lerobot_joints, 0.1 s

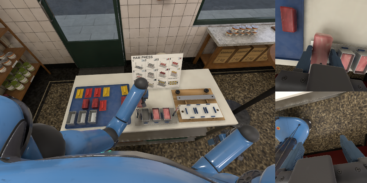R joints 44 -3 113 0 -110 -58, 317 -444 982, 0 0 -100, 23 -97 0, 94. L joints -21 13 99 -4 -107 31, 500 71 1010, 10 2 -99, 20 -98 0, 45. Torso joints 831. Base. Camera 100 13 1744, 54 10 -84, 19 -98 0
{"right_j1.pos": 44.0, "right_j2.pos": -3.0, "right_j3.pos": 113.0, "right_j4.pos": 0.0, "right_j5.pos": -110.2, "right_j6.pos": -57.6, "right_grip.pos": 100, "left_j1.pos": -20.7, "left_j2.pos": 12.6, "left_j3.pos": 99.2, "left_j4.pos": -3.6, "left_j5.pos": -106.6, "left_j6.pos": 30.8, "left_grip.pos": 48, "t1.pos": 831.1, "forward.pos": 0.0, "left.pos": 0.0, "turn_left.pos": 0.0}

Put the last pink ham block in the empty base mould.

{"right_j1.pos": 44.1, "right_j2.pos": -3.0, "right_j3.pos": 113.1, "right_j4.pos": 0.1, "right_j5.pos": -110.2, "right_j6.pos": -57.6, "right_grip.pos": 100, "left_j1.pos": -27.1, "left_j2.pos": 12.4, "left_j3.pos": 97.6, "left_j4.pos": -4.2, "left_j5.pos": -105.5, "left_j6.pos": 38.6, "left_grip.pos": 36, "t1.pos": 831.1, "forward.pos": 0.0, "left.pos": 0.0, "turn_left.pos": 0.0}
